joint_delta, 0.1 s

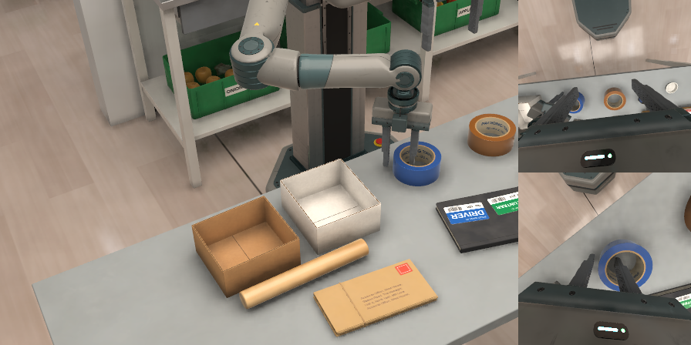R joints 76 44 -79 98 -100 93 -82, 626 -267 22, 0 0 -100, 71 70 -1, 48. L joints 109 10 -90 99 -71 90 -92, 520 -52 240, 0 0 -100, 0 100 0, 128. Torso joints 691. Camera 1755 -1157 1224, -69 32 -65, 47 88 -7

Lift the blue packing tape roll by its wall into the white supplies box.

R500501500501500499498500
